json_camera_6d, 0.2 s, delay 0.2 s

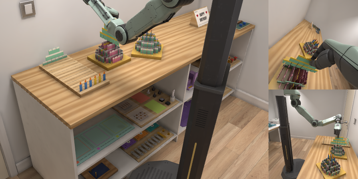R -151 -400 1775, 3 75 66, 83 -38 41, 0, tips 19 49 148, 22 64 150, 8 54 76, -13 51 67. Base. Camera 914, 4 -83 -56
{"arm": {"position": [-0.151, -0.400, 1.775], "rotation": [-0.557, -0.534, 0.636, 0.830, -0.382, 0.407], "gripper": 0.000, "thumb": [0.019, 0.049, 0.148], "index": [0.022, 0.064, 0.150], "middle": [0.008, 0.054, 0.076], "ring": [-0.013, 0.051, 0.067]}, "base": [0.000, 0.000, 0.000]}

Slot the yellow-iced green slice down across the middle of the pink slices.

{"arm": {"position": [-0.151, -0.395, 1.779], "rotation": [-0.565, -0.529, 0.633, 0.825, -0.380, 0.418], "gripper": 0.000, "thumb": [0.022, 0.065, 0.143], "index": [0.025, 0.050, 0.145], "middle": [0.008, 0.054, 0.076], "ring": [-0.013, 0.051, 0.068]}, "base": [0.000, 0.000, 0.000]}
